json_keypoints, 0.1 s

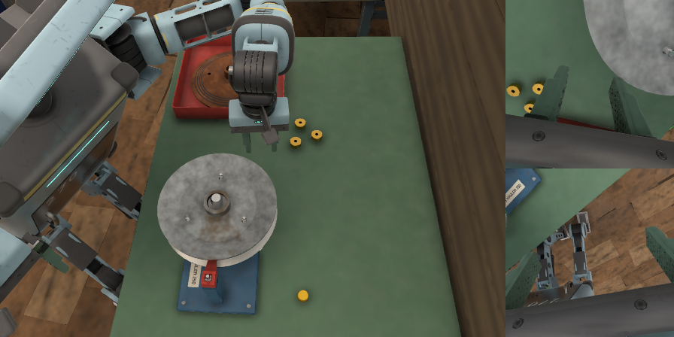R 355 -248 355, 0 0 -100, 0 -100 0, 110. L 442 222 192, 0 -1 -100, -86 -51 0, 43. Base. Camera 712 -210 882, -31 45 -84, 87 49 -6
{"right": {"points": [354.4, -247.7, 475.0, 354.5, -182.6, 355.1, 354.5, -312.6, 354.9]}, "left": {"points": [441.9, 223.1, 312.5, 415.0, 206.3, 192.5, 469.6, 238.4, 192.5]}, "base": [0.0, 0.0, 0.000]}

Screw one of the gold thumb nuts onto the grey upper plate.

{"right": {"points": [354.3, -247.3, 475.2, 354.4, -182.3, 355.2, 354.4, -312.3, 355.2]}, "left": {"points": [456.4, 282.0, 310.5, 430.8, 264.0, 190.4, 482.3, 300.7, 190.6]}}
